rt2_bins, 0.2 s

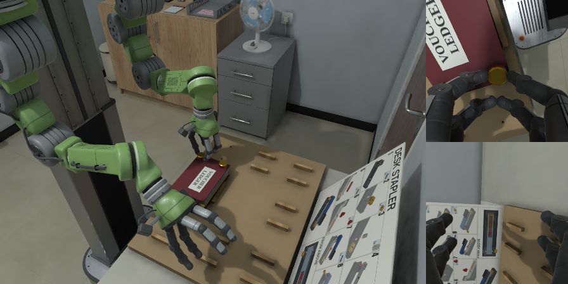R 548 -241 1019, 81 -14 -57, -58 -10 -81, 114, tips 18 -65 147, 18 65 147, -18 65 147, -18 -65 146. L 342 99 944, 0 0 -100, -93 36 0, 21, tips 19 19 146, 18 -18 146, -18 -7 142, -18 7 143. Base. Camera 744 -540 1619, -39 66 -64, 87 49 -3

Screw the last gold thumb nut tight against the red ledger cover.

0 128 128 128 128 128 128 25 128 128 128 128 128 128 128 128 128 128 128 128 133 124 127 129 128 41 243 128 128 128 128 128 128 128 128 128 128 128 128 128 128 128
